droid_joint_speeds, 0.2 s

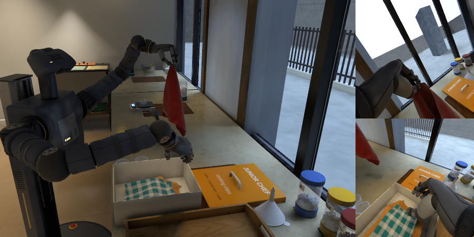R joints 97 36 -85 73 119 -62 6, 616 -84 207, -30 40 -87, 80 60 0, 40, tips 15 19 124, 21 74 126, 4 75 126, -13 75 122, -28 77 109. L joints 140 71 -91 107 79 -67 48, 521 320 487, 59 -18 -79, -80 -8 -59, 0, tips 15 -33 123, 22 -46 124, 4 -45 124, -13 -47 122, -28 -48 110. Torso joints 560. Base. Camera 809 -985 707, -19 92 -35, 98 21 1

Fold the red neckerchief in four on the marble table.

[0.00, 0.00, 0.00, 0.00, 0.00, 0.00, 0.00, 0.58, 0.000, 0.000, 0.000, 0.000, 0.000, 0.000, 0.000, 0.000, 0.000, 0.000, 0.000, 0.000, 0.000, 0.000, 0.000, -0.02, 0.17, 0.03, 0.03, -0.04, -0.11, 0.30, 1.00, 0.000, 0.000, 0.000, 0.000, 0.000, 0.000, 0.000, 0.000, 0.000, 0.000, 0.000, 0.000, 0.000, 0.000, 0.000, 0.000, 0.000, 0.000, 0.00]
